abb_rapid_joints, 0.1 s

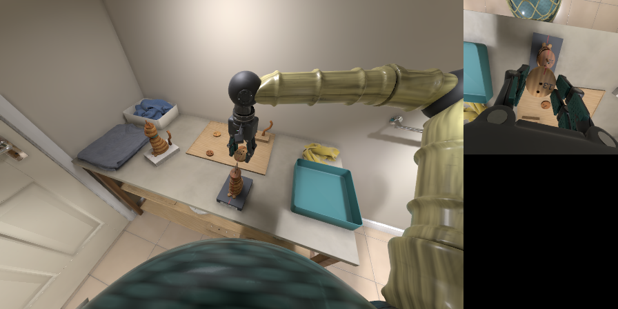R joints 108 34 87 126 106 88 -64, 528 -2 253, 1 -1 -100, 42 91 0, 52. Torso joints 608. Base. Head 4 46. Camera 130 6 657, 69 5 -72, 7 -100 0
MoveAbsJ [108.3,33.9,87.4,125.8,106.2,87.8,-64.0], vmax, fine, tool0;
g_MoveTo 51.7;
Set_torso [607.8];
Set_base [0.0,0.0,0.0];
Set_head [4.0,46.5];

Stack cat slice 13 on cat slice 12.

MoveAbsJ [106.8,32.3,88.0,127.6,105.5,86.8,-65.5], vmax, fine, tool0;
g_MoveTo 41.9;
